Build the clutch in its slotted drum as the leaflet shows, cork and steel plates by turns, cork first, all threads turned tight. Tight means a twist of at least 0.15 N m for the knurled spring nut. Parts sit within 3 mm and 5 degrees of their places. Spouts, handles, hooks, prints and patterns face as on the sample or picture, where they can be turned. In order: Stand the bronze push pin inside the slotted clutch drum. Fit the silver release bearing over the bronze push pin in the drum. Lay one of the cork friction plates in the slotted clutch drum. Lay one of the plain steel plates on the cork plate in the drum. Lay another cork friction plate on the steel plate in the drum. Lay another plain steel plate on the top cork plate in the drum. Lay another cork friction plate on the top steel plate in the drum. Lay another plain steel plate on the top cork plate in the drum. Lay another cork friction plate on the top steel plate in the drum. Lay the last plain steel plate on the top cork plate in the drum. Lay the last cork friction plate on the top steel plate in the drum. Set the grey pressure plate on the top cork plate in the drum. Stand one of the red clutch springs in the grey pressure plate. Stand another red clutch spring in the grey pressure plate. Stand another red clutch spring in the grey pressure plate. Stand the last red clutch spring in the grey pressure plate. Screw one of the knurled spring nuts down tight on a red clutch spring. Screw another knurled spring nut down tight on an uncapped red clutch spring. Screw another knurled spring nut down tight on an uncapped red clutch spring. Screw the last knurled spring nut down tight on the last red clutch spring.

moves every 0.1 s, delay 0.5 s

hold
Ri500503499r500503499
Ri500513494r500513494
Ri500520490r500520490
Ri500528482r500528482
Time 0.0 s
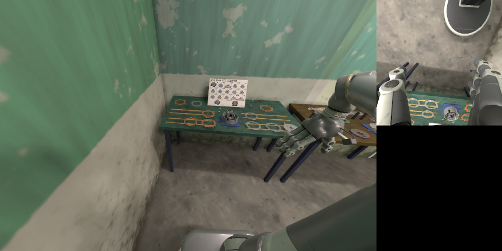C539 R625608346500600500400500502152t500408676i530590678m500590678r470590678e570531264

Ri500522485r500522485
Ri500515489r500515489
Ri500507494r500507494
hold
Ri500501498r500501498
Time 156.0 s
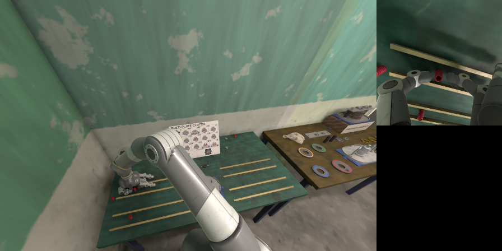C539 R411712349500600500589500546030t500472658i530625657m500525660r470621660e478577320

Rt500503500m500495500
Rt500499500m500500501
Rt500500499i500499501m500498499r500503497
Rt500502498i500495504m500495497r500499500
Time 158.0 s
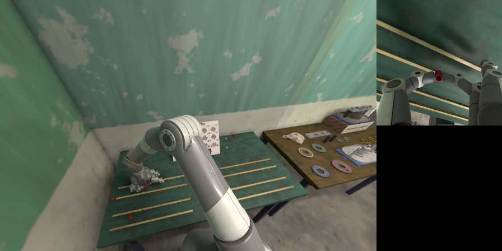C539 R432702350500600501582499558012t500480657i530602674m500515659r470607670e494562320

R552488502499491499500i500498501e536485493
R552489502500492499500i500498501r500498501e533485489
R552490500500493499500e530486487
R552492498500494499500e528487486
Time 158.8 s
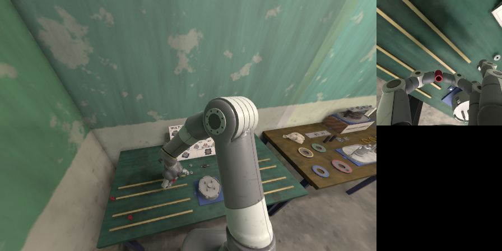C539 R477691353500600502563498578012t500480657i530600675m500515659r470597676e524544313

R551498492
R549499491
R545499491500499499500
R538500492
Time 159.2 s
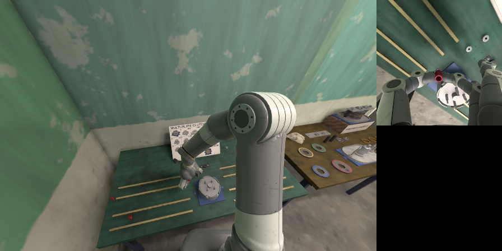C539 R503688351501600503556497583012t500480657i530599675m500515659r470595676e539537304

R529500494
R519500496
R512499498
hold
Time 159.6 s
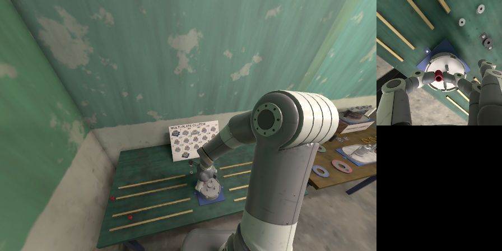C539 R523687349501600503554497584012t500480657i530598675m500515659r470595676e545535299

R501500500
hold
hold
hold
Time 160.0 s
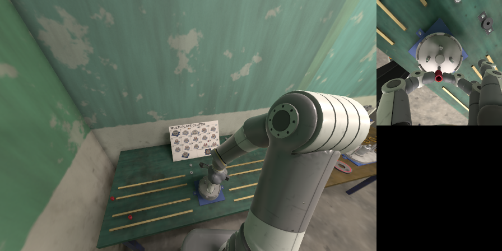C539 R536687346502600503554497584012t500480657i530598675m500515659r470595676e549533295

hold
hold
R500504500501500500500
R499509500
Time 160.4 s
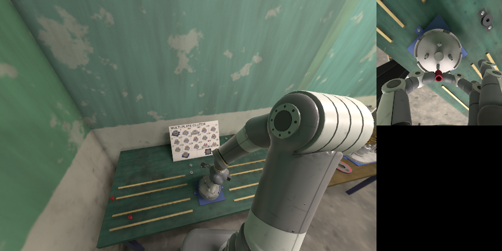C539 R538687346502600503554496584012t500480657i530598675m500515659r470595676e550533295

R499512500501500500500
R500513499e503506514
R500514499e502507514
R500513500e500507514
R500511500
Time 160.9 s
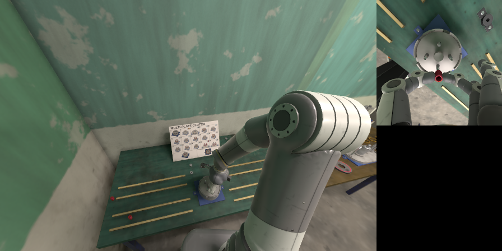C539 R538688346502600504554496584012t500480657i530598675m500515659r470595676e550534295

R500509500
R500505500
hold
Rt500504499i500499500m500492496r500499500
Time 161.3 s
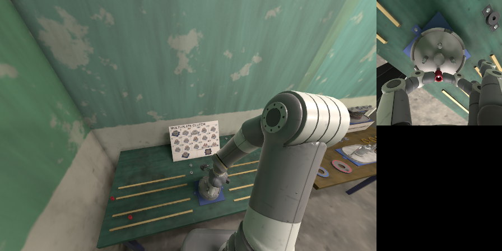C539 R538695346502600504554495584012t500480657i530598675m500515659r470595676e550536301

hold
Rt500503499m500494497
Rt500501499i500501500m500498499r500501500
Rt500499500m500501500
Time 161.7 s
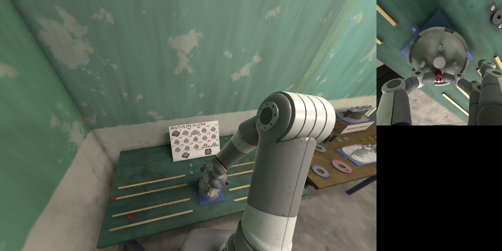C539 R538698346502600504554495584012t500480657i530598675m500515659r470595676e550538305

Rt500498500m500502500
Rt500497500m500503500
Rt500495500m500504500
Rt500493500i500513492m500508500r500514492
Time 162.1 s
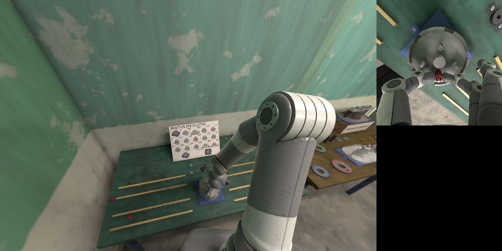C539 R538698346502600504554495584012t500480658i530597675m500515659r470594676e550538305

Rt500496500i500519488r500521487
Ri500519487r500520487
Ri500513490r500516489
R500499500i500509492r500511492
